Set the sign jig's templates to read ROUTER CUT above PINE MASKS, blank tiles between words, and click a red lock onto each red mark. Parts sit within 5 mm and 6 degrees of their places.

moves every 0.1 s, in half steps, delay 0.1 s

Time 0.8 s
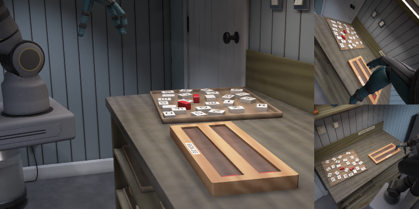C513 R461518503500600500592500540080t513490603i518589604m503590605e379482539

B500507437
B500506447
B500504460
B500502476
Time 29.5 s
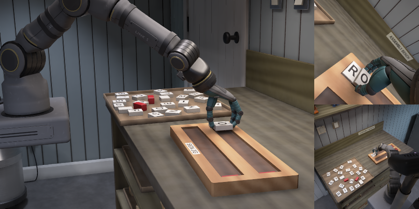C513 R538583532500600500599500516042t513511604i518565605m503566605e446499543

R500506500t500504500i500498500m500499500
R500504500t500499500i500501500m500501500
Rt500499500i500501500
Rt500498500i500502500m500502500
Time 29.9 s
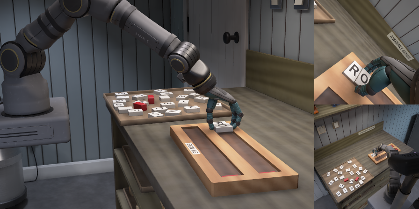C513 R538584532501600500599499516045t513509604i518567605m503567605e446499543

Rt500498500i500502500m500503500
Rt500496500i500506500m500505500
Rt500497500m500505500
Rt500499500
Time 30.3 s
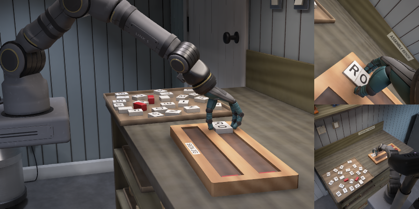C513 R538584532501600500599499517053t513506605i518572605m503572605e446499543

hold
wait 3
R500492500
R500484500
R499476507
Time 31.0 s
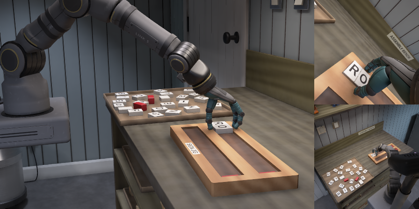C513 R538583532501600500599499516054t513506604i518573605m503573605e446499543

R498470519500502500500
R491468548501504502500
R483470578500506500500
R475478615498506501500
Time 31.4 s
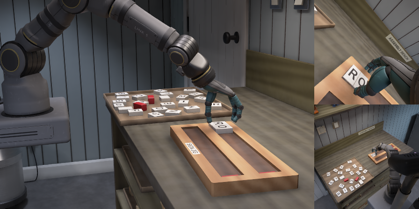C513 R537578537500600500599500515054t513506604i518573605m503573605e444494548

R471486639498508501500
R468492651500508500500
R467496654500508500500
R466498656501508502500
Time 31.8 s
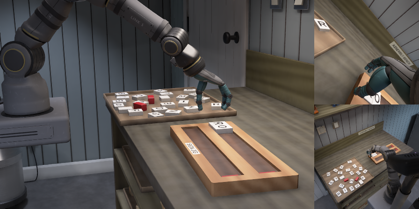C513 R532576561500600500599500510054t513506604i518573605m503573605e439487563

R466500656501508502500
R467500658500510500500
R467500658500510500500
R468500660500508500500
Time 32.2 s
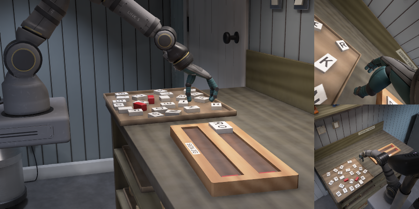C513 R526576589500600500600500505054t513506604i518573605m503573605e434487583

R468498660500508500500
R468498660500508500500
R468498660500508500500
R467500658500508500500
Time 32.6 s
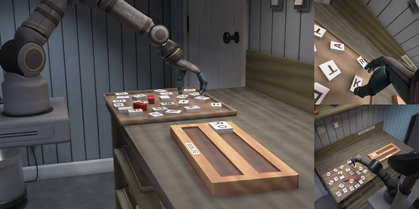C513 R521576617499600500600501500054t513506604i518573605m503573605e426493601

R467502658500508500500
R466506656502510499500
R467510654502510499500
R467516645502508499500
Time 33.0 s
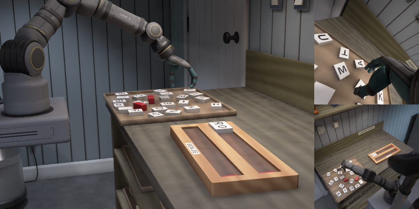C513 R515576645500600500600500494054t513506604i518573605m503573605e421504614

R473516629500506500500
R478516596500504500500
R487512563
R494506531
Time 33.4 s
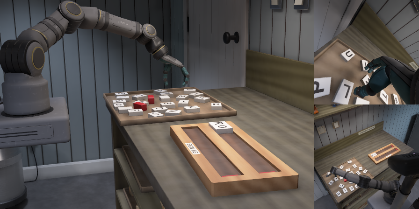C513 R510579666500600499599500490054t513506604i518573605m503573605e423516620

R499502512
hold
hold
hold
hold
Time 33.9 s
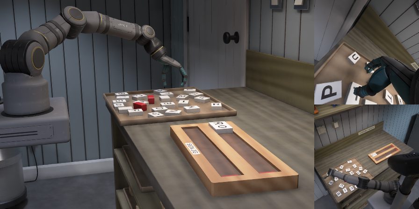C513 R510580669500600500600500490054t513506604i518573605m503573605e423517621

R501498497
R503496497
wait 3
B501501500
B509504500
